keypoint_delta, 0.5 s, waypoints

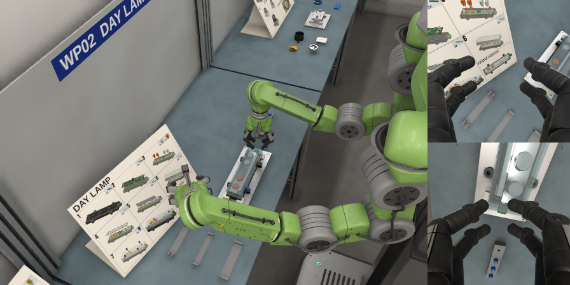R 118 1083 985, 1 100 0, -99 1 17, 23, tips 18 -20 147, 18 19 146, -18 19 146, -18 -19 146. L -124 932 679, -20 65 74, 97 0 26, 60, tips 18 38 147, 18 -38 147, -18 -38 146, -18 38 146. Base. Camera 1172, -4 74 68, 100 5 0

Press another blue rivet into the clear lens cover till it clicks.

R513505589488500479510499523t500500500i500499500m500500500r500499501 L500500500505500502496500499t500500500i500500500m500500500r500500500 B500500500
